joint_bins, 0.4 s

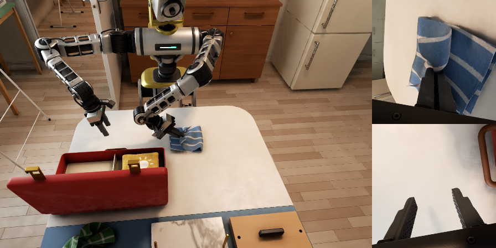R joints 101 77 -113 119 98 -69 -52, 359 -288 70, 0 24 -97, 100 0 0, 53. L joints 90 -19 -125 64 97 -110 79, 395 35 39, 0 79 -61, -1 -61 -79, 3. Torso joints 348. Base. Camera 1170 -54 841, -72 10 -68, 11 99 3

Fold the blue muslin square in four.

128 128 128 128 128 128 128 123 124 124 126 123 125 130 128 12 128 128 128 128
